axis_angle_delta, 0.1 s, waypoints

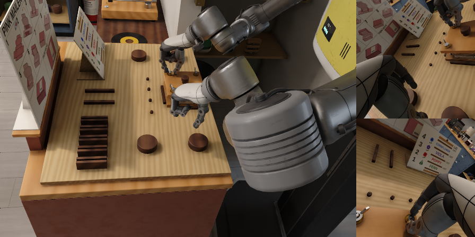R 513 -230 91, -1 0 -100, 93 -37 -1, 6, tips 16 33 135, 19 64 136, 7 47 78, -11 44 69. L 472 46 126, 0 0 -100, -83 55 0, 33, tips 13 -17 135, 16 -84 135, 7 -47 80, -11 -44 71. Base. Camera 580 687 735, -10 -72 -69, -99 3 11

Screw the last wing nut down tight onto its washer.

right position: 0.0 0.2 0.0; rotation: 0.01 0.01 -1.00 6.0; gripper: 0.0; thumb: 0.1 0.4 -0.1; index: -0.2 0.0 0.0; middle: 0.0 0.0 0.1; ring: 0.0 0.0 0.0
left position: 0.0 0.0 0.0; rotation: -0.41 -0.64 -0.65 0.9; gripper: 3.2; thumb: 0.0 0.0 0.0; index: 0.0 0.0 0.0; middle: 0.0 0.0 0.0; ring: 0.0 0.0 -0.1
base: 0.0 0.0 0.0
